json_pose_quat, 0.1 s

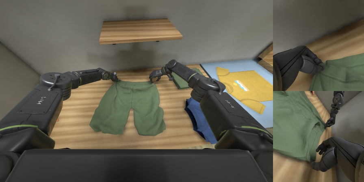R 644 -151 57, 16 4 -99, 8 100 5, 32, tips 13 17 104, 17 62 105, 3 62 105, -10 63 102, -24 64 92. L 671 173 25, -5 -39 -92, -99 -13 11, 0, tips 14 -32 105, 18 -42 106, 2 -41 105, -10 -38 102, -23 -40 91. Base. Head 0 55. Camera 127 0 642, 57 0 -82, 0 -100 0
{"right": {"position": [0.644, -0.151, 0.057], "rotation": [0.081, 0.042, 0.996, 0.022], "gripper": 0.032, "thumb": [0.013, 0.017, 0.104], "index": [0.017, 0.062, 0.105], "middle": [0.003, 0.062, 0.105], "ring": [-0.010, 0.063, 0.102], "little": [-0.024, 0.064, 0.092]}, "left": {"position": [0.671, 0.173, 0.025], "rotation": [0.165, 0.744, -0.638, 0.110], "gripper": 0.000, "thumb": [0.014, -0.032, 0.105], "index": [0.018, -0.042, 0.106], "middle": [0.002, -0.041, 0.105], "ring": [-0.010, -0.038, 0.102], "little": [-0.023, -0.040, 0.091]}, "base": [0.000, 0.000, 0.000], "head": [0.001, 0.962]}

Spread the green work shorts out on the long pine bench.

{"right": {"position": [0.643, -0.150, 0.044], "rotation": [0.100, 0.011, 0.995, 0.003], "gripper": 0.033, "thumb": [0.013, 0.016, 0.104], "middle": [0.003, 0.061, 0.105], "ring": [-0.010, 0.064, 0.102], "little": [-0.023, 0.064, 0.092]}, "left": {"thumb": [0.016, -0.060, 0.091], "index": [0.016, -0.024, 0.097], "middle": [0.004, -0.034, 0.101], "ring": [-0.011, -0.039, 0.102]}}
